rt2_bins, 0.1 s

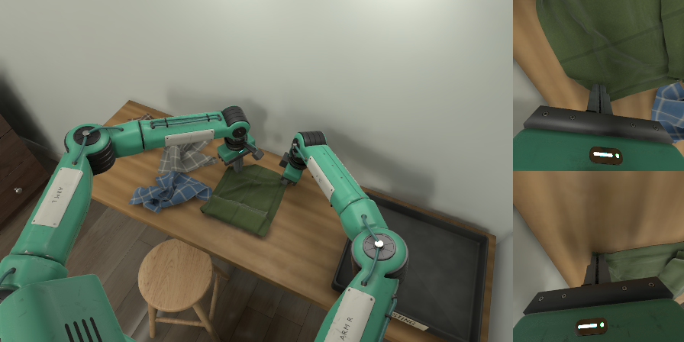R 750 9 16, 1 27 -96, -100 -8 -3, 3. L 726 168 15, 0 0 -100, -89 47 -1, 1. Base. Camera 133 -191 927, 53 26 -80, 44 -90 0

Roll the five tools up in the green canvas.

0 128 128 128 128 128 128 247 128 128 128 128 128 128 242 128 128 128
